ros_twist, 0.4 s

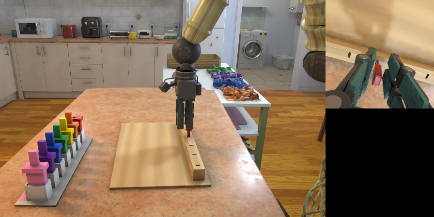R 492 -475 100, -1 0 -100, -61 -79 0, 23. Base. Camera 1112 126 454, -62 -71 -34, -75 66 1

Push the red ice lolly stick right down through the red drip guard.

twist: {linear: {x: 0.001, y: 0.001, z: -0.003}, angular: {x: -0.01, y: 0.02, z: 0.00}}
gripper: {position: 0.000}
cmd_vel: {linear: {x: 0.000, y: 0.000}, angular: {z: 0.000}}
